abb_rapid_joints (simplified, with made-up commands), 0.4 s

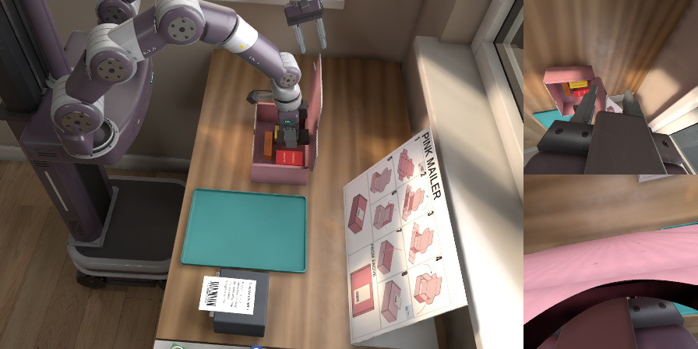R joints -14 38 12 84 -3 37 16, 545 -78 846, 16 1 -99, 0 -100 -1, 43. L joints 5 44 -19 98 30 42 61, 592 156 961, 34 -31 -89, 93 -2 37, 48. Torso joints 607. Base. Camera 472 -904 1766, 0 60 -80, 100 5 4
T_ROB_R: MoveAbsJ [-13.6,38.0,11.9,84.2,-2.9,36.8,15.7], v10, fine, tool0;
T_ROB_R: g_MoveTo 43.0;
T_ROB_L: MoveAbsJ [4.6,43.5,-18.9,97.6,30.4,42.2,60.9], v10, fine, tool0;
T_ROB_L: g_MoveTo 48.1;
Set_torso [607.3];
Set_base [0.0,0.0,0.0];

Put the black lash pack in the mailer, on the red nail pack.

T_ROB_R: MoveAbsJ [-12.7,49.7,11.4,75.6,0.3,42.1,12.5], v200, fine, tool0;
T_ROB_R: g_MoveTo 33.3;
T_ROB_L: MoveAbsJ [4.6,43.4,-18.9,97.7,30.4,42.1,60.8], v10, fine, tool0;
Set_base [0.0,0.1,0.0];
